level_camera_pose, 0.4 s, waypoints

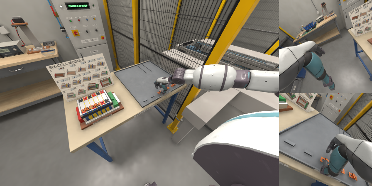R 177 578 591, -1 100 3, -54 -3 84, 19, tips 24 31 133, 25 86 135, 9 54 93. L -627 288 -7, 0 100 1, 74 1 -67, 119, tips 21 14 152, 30 -130 154, 6 -130 154. Base. Head -28 46. Camera 618, 0 72 70, 100 0 0
R544645398499600503446497584019t500500500i500500500m500500500 L343572248500600501574501433119t500500500i500500500m500500500 B500500500 E500500

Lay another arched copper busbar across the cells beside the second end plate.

R548646399498600503446497584019 L343572248500600501574500432119 B501500500
